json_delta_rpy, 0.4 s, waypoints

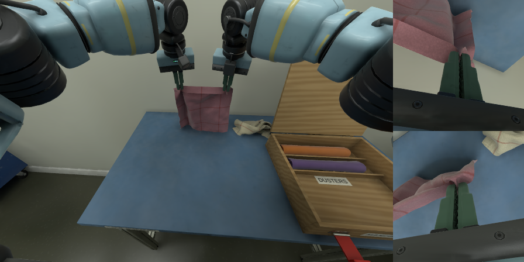R 687 -64 244, 27 -1 -96, -23 -97 -5, 2. L 685 112 244, 25 0 -97, -24 97 -6, 2. Base. Head 5 42. Camera 207 7 449, 74 6 -67, 9 -100 0

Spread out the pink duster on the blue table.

{"right": {"position": {"x": 0.4, "y": -0.4, "z": 0.1}, "rotation": {"roll": -0.1, "pitch": 0.0, "yaw": -0.1}, "grip": 0.01}, "left": {"position": {"x": -0.2, "y": -0.1, "z": 0.3}, "rotation": {"roll": 0.1, "pitch": 0.0, "yaw": 0.1}, "grip": 0.01}, "head": {"pan": -0.1, "tilt": 0.0}}
